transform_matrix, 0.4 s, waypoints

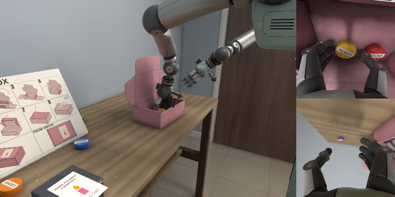R 520 -238 155, 74 6 -67, -25 95 -19, 73, tips 0 -46 145, 23 45 147, 0 44 147, -23 44 147. L 548 1 28, 22 0 -97, -5 100 -1, 64, tips 0 43 145, 23 -38 147, 0 -39 147, -23 -38 147. Base. Camera -56 865 423, 59 -75 -30, -78 -63 2
right matrix: -0.629 -0.250 0.736 0.520 -0.307 0.950 0.060 -0.238 -0.714 -0.188 -0.674 0.155; gripper: 0.073; thumb: 0.000 -0.046 0.145; index: 0.023 0.045 0.147; middle: 0.000 0.044 0.147; ring: -0.023 0.044 0.147
left matrix: -0.973 -0.054 0.225 0.548 -0.055 0.998 0.004 0.001 -0.225 -0.009 -0.974 0.028; gripper: 0.064; thumb: 0.000 0.043 0.145; index: 0.023 -0.038 0.147; middle: 0.000 -0.039 0.147; ring: -0.023 -0.038 0.147
base: 0.000 0.000 0.000

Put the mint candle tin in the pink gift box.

right gripper: 0.074; thumb: 0.000 -0.047 0.145; middle: 0.000 0.045 0.147
left matrix: -0.973 -0.054 0.225 0.541 -0.055 0.998 0.004 0.001 -0.225 -0.009 -0.974 0.109; gripper: 0.065; thumb: 0.000 0.042 0.145; index: 0.023 -0.039 0.147; middle: 0.000 -0.040 0.147
